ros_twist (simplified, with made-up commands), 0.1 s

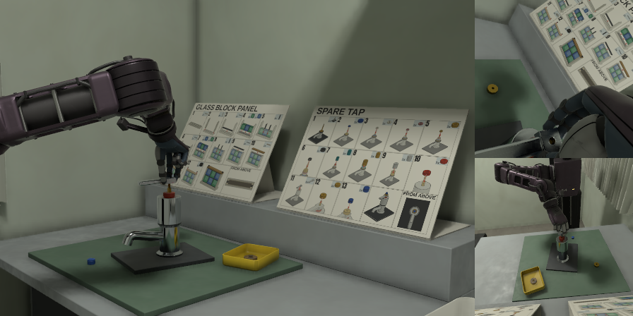R 554 -84 1006, 0 0 -100, 88 48 0, 22, tips 13 21 104, 20 55 105, 3 56 105, -9 36 47, -18 35 43. Camera -186 -1143 1202, 67 74 -11, 74 -67 1

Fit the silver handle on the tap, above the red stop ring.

twist: {linear: {x: 0.000, y: 0.001, z: -0.024}, angular: {x: 0.00, y: 0.00, z: 0.00}}
gripper: {position: 0.007}
thumb: {thumb_x: 0.000, thumb_y: 0.000, thumb_z: 0.000}
index: {index_x: 0.000, index_y: 0.000, index_z: 0.000}
middle: {middle_x: 0.000, middle_y: 0.000, middle_z: 0.000}
ring: {ring_x: 0.000, ring_y: 0.000, ring_z: 0.000}
little: {little_x: 0.000, little_y: 0.000, little_z: 0.000}
